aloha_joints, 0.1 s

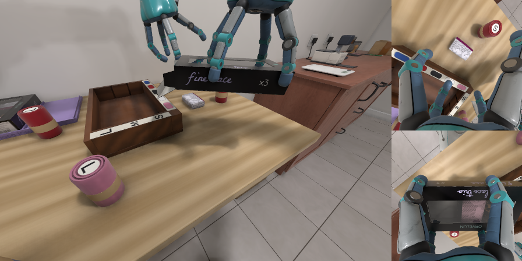R joints 101 41 -86 103 104 -76 35, 414 -67 159, -2 5 -100, 71 71 3, 126, tips 0 -72 122, 72 0 123, 0 73 122, -73 0 122. L joints 93 36 -79 70 -79 74 -14, 570 84 157, 8 -21 -97, 39 -89 23, 106, tips 0 98 105, 63 0 123, 0 -22 123, -63 0 124. Torso joints 412. Base. Camera 164 4 216, 78 3 -62, 4 -100 0
[1.618, 0.627, -1.386, 1.229, -1.378, 1.295, -0.249, 0.84, 0.000, 0.098, 0.105, 0.063, 0.000, 0.123, 0.000, -0.022, 0.123, -0.063, 0.000, 0.124, 1.754, 0.714, -1.498, 1.802, 1.807, -1.323, 0.617, 1.00, 0.000, -0.072, 0.122, 0.072, 0.000, 0.123, 0.000, 0.073, 0.122, -0.073, 0.000, 0.122, 0.412, 0.000, 0.000, 0.000]

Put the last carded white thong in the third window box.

[1.594, 0.517, -1.429, 1.164, -1.438, 1.227, -0.126, 0.84, 0.000, 0.098, 0.105, 0.063, 0.000, 0.123, 0.000, -0.021, 0.123, -0.063, 0.000, 0.123, 1.754, 0.714, -1.497, 1.802, 1.807, -1.323, 0.617, 0.93, -0.002, -0.057, 0.126, 0.053, 0.001, 0.128, -0.006, 0.047, 0.128, -0.055, 0.001, 0.127, 0.412, 0.000, 0.000, 0.000]
